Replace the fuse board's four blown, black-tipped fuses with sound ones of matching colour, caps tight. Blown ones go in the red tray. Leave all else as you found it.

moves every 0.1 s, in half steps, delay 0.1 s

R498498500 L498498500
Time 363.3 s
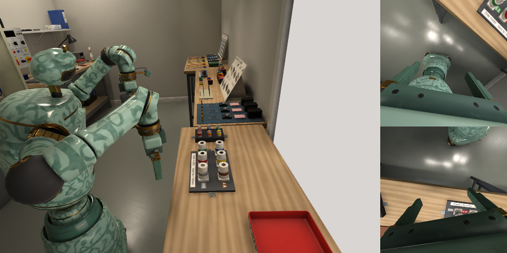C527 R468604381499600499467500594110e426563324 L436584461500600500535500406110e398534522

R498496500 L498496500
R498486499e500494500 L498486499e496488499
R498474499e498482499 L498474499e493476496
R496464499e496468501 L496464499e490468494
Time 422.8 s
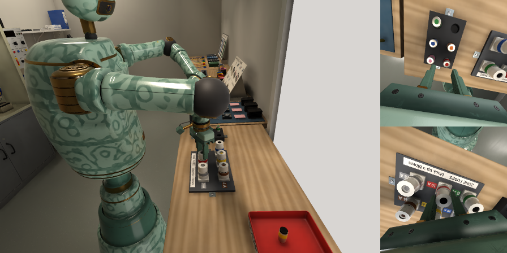C527 R506627424500600501440500580033e511539359 L506618485500600500498500400039e471528538

R498498499498392500500
R500498498498390499500
R500498498498390499500
R500498498498392499500
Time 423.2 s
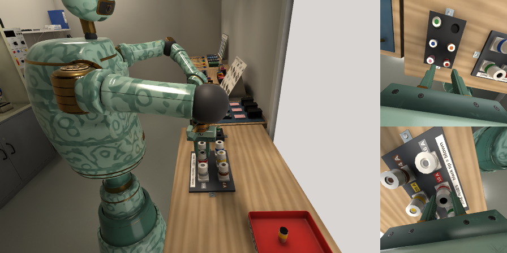C527 R506627424499600501400499509033e511542357 L506618485500600500498500400039e471528538

R500498498498392499500
R500498498498390499500
R500498498497390497500
R500498498500392498500
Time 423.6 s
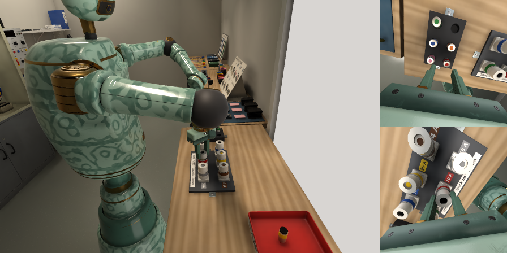C527 R506627424499600500426500432033e510545357 L506618485500600500498500400039e471528538

R500498498500392498500e500502498
R500498498500390498500
R500498498500390498500
R500498498500390498500
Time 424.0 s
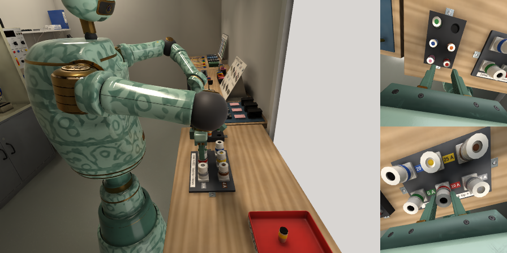C527 R506626424500600500501500400033e510546356 L506618485500600500498500400039e471528538

R500498498500392500500
R500498498500396500500
R500498498500414498500
R500498498500438498500
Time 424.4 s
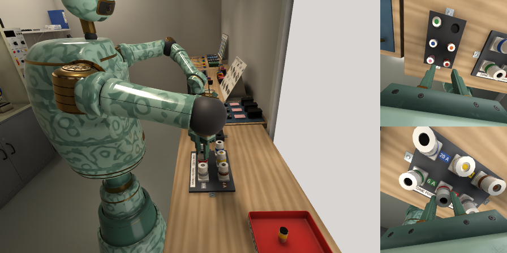C527 R506626424500600500572500431033e509549355 L506618485500600500498500400039e471528538

R500498498500466500500
hold
hold
hold
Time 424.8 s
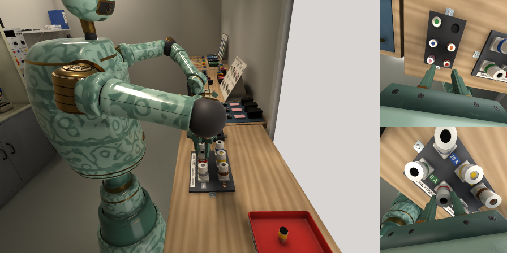C527 R506626424500600500586500448033e509549355 L506618485500600500498500400039e471528538

R500498498500548500510
R500498498500594500500
R500498498500610500500
R500498498500612500500
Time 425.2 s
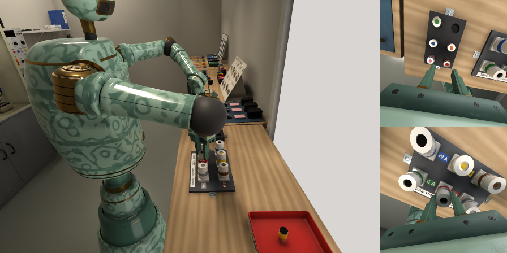C527 R506626424500600500546500411033e509548355 L506618485500600500498500400039e471528538

R500498498500612500500
R498498500502612500500
R499498502500610500500
R500498500500608500500
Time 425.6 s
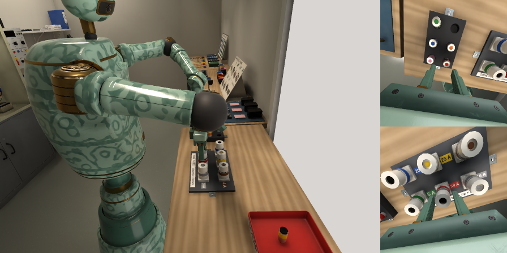C527 R506626424500600500473500404043e510546356 L506618485500600500498500400039e471528538

R500500500500608500500
R500500500500608500500
R500498500500610500500
R498498500502610500500
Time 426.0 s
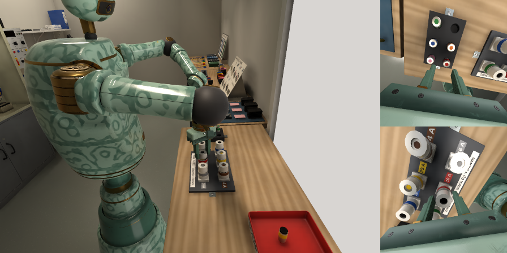C527 R506626424500600500411500455043e510543357 L506618485500600500498500400039e471528538

R498500500502608500500
R500500500500608500500
R500498500500610500500
R498498500500610500500
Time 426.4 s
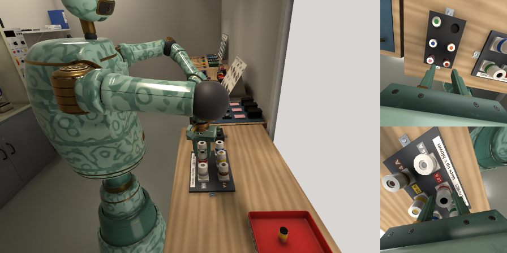C527 R506626424500600500407500537043e511541358 L506618485500600500498500400039e471528538

R498498499502608500500
R500500498502608500500
R500500500502608500500
R500498500500606500500
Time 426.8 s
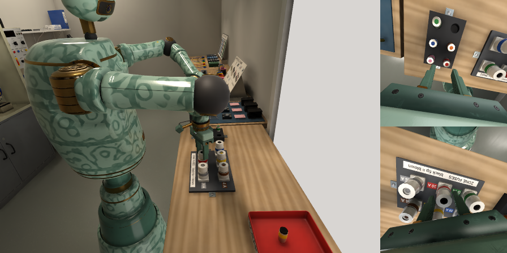C527 R506626424501600500475500597043e511537360 L506618485500600500498500400039e471528538

R498498500500586502500
R498500500502552500460
R500500500500486500460
R500498498498422500467
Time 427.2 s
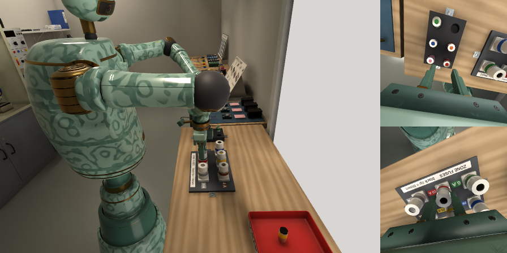C527 R506626424500600500514500599033e511536361 L506618485500600500498500400039e471528538

R500498498500396500500
R500498498500390500500
R500498498498390500500
R500498498498390500500
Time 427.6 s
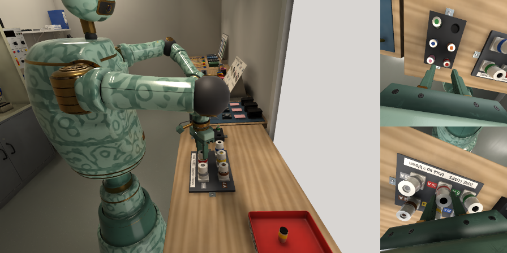C527 R506626424500600501441499580033e511538359 L506618485500600500498500400039e471528538

R500498498498390499500
R500498498498392499500
R500498498498392499500
R500498498498390499500
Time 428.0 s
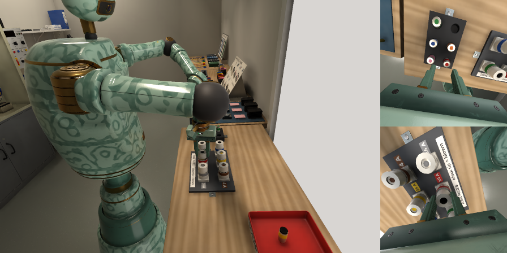C527 R506626424499600501400499510033e511541358 L506618485500600500498500400039e471528538

R500498498498390499500
R500498498498392499500
R500498498500392498500
R500498498500390498500
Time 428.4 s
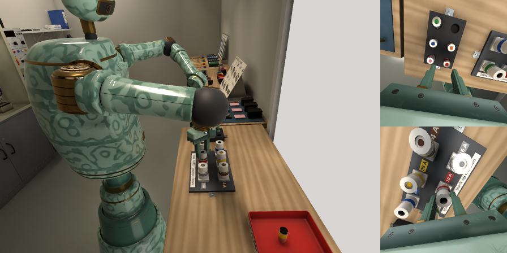C527 R506626424499600500426500433033e510544357 L506618485500600500498500400039e471528538

R500498498500390498500
R500498498500392498500
R500498498500392498500
R500498498500390498500
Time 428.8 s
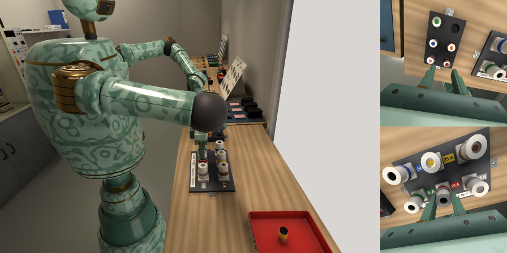C527 R506626424499600500511500401033e509547356 L506618485500600500498500400039e471528538

R500498498500390498500
R500498498500394498500
R500498498500414498500e500500498
R500496498500438498500
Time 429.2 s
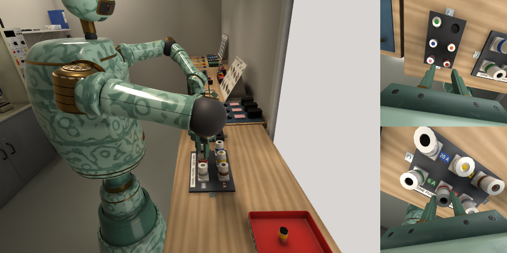C527 R506626424500600500573500431033e509549355 L506618485500600500498500400039e471528538

R500496498500468498500
R500494498
R500492498
R500492498500500498500
hold
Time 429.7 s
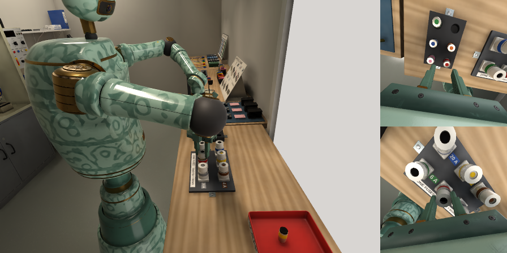C527 R506626424500600500585500448033e509549355 L506618485500600500498500400039e471528538

hold
R500494498
R500496498500492498500
R500496498500454498500
R500496498500418500500
R500496498500418500500
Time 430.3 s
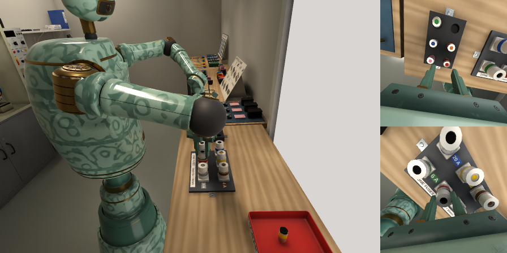C527 R506625424500600500592500462033e509549355 L506618485500600500498500400039e471528538

R498496499500438498500
R500498498500468498500
R500496498
hold
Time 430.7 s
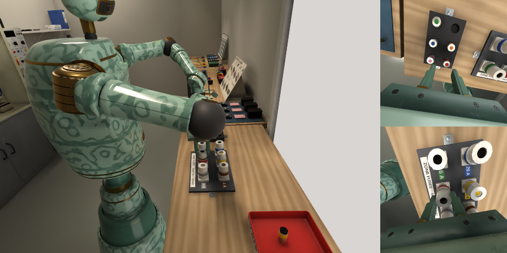C527 R506625424501600500600499508033e508550354 L506618485500600500498500400039e471528538

R498498500500500500500
hold
hold
R498476500
R502454500500502500500
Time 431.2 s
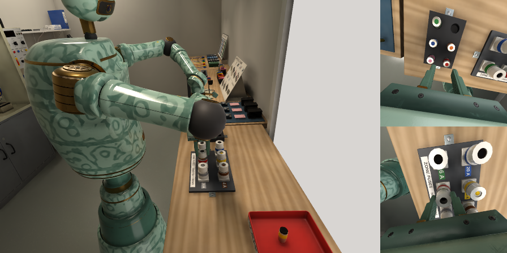C527 R506625424500600500600500508033e509550354 L506618485500600500498500400039e471528538

R523452494500512502500
R549464490500526502500
R563480489500532500500
R565490487500534500500
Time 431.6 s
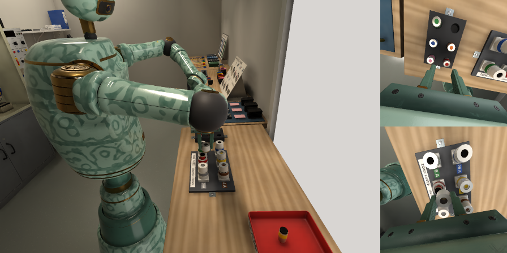C527 R514615422500600500600500495033e509543352 L506618485500600500498500400039e471528538

R565496487500534500500
R567498488500534498500
R567498488501534498500
R567498486501534498500
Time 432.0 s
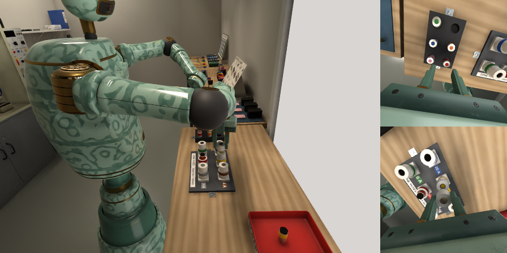C527 R527615420499600500596500472033e509543352 L506618485500600500498500400039e471528538

R567506486500534500500
R563516487500534500500
R555544491500530498500
R543570492500522498500e499536529
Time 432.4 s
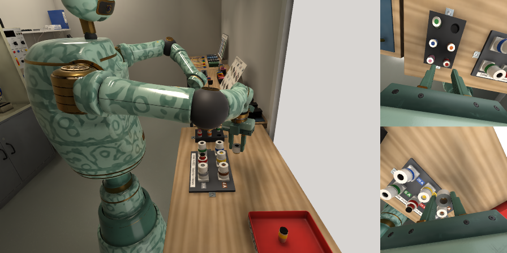C527 R542617417499600500585501448033e510544355 L506618485500600500498500400039e471528538

R524582496500512498500
R508578498
R498562500
R496540501
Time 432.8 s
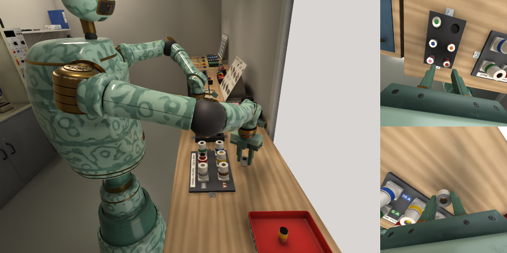C527 R548633416500600500579500438033e509553361 L506618485500600500498500400039e471528538

R498520500
hold
hold
hold
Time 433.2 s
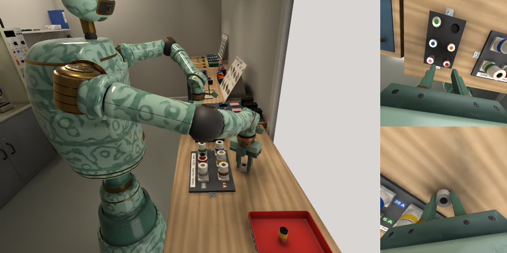C527 R548639416500600500579500439033e508557362 L506618485500600500498500400039e471528538

R498496499500500500513 L499520494
R498492499 L499540488
R500470500 L501546487
R498444500 L500544492500500500496
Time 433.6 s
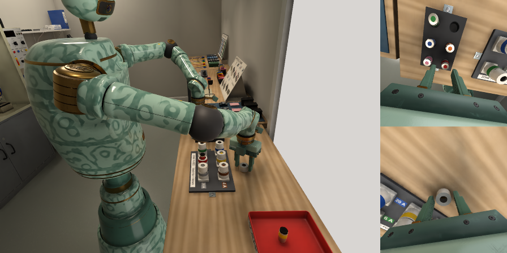C527 R548636416500600500579500439046e508555361 L507626483500600500498500400039e473533535

R488422501 L499540496
R474414504e508444473 L498532499
R447434510 L498516500
R417462515 L498504500
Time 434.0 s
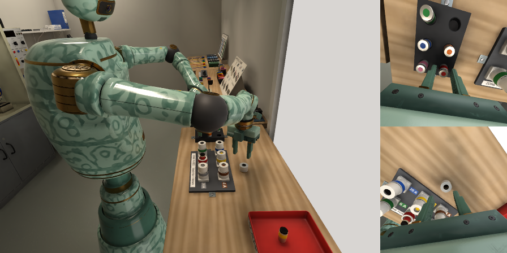C527 R544621416501600500579499439046e510547356 L506632482499600500498500400035e474537534

R403484517
R399498518
R397502518
R399506518
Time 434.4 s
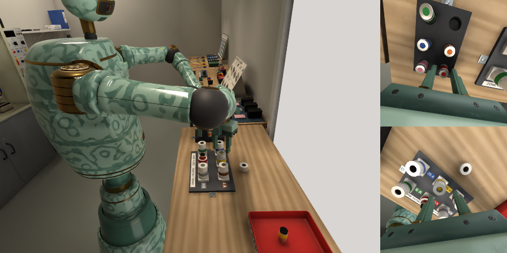C527 R520618421501600500579500439046e510542352 L506633482499600500498500400035e474537534

R415522516
R435536513500500500488
R465542506
R488542501
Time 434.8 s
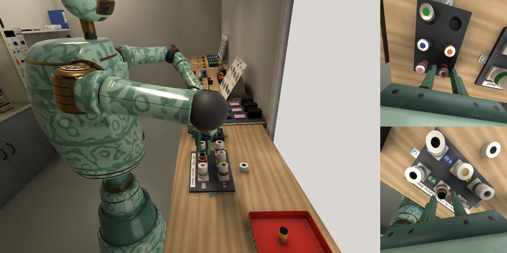C527 R507623424501600500579499439034e510545355 L506633482500600500498500400035e474537534

R498526499500500502500
hold
hold
hold
R498500500500500500466 L500500500500500498466
